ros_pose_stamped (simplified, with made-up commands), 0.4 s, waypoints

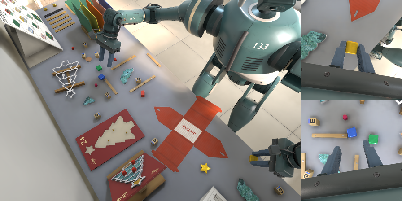R 418 -478 81, 50 3 -86, 5 -100 0, 46. L 352 269 68, 19 -46 -87, -93 -36 -1, 25. Base. Camera 713 161 816, -33 -38 -86, -69 73 -6
right_pose: {position: {x: 0.4176, y: -0.4777, z: 0.0814}, orientation: {x: -0.965, y: -0.023, z: -0.260, w: 0.008}}
right_gripper: {position: 0.0464}
left_pose: {position: {x: 0.3520, y: 0.2695, z: 0.0680}, orientation: {x: 0.797, y: -0.547, z: 0.215, w: 0.142}}
left_gripper: {position: 0.0250}
base: {forward: 0.0000, left: 0.0000, turn_left: 0.000}

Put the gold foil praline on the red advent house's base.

right_pose: {position: {x: 0.4179, y: -0.4778, z: 0.0812}, orientation: {x: -0.965, y: -0.023, z: -0.260, w: 0.008}}
left_pose: {position: {x: 0.4007, y: 0.1283, z: 0.0821}, orientation: {x: 0.822, y: -0.507, z: 0.221, w: 0.132}}
left_gripper: {position: 0.0242}
base: {forward: -0.0001, left: -0.0001, turn_left: 0.000}
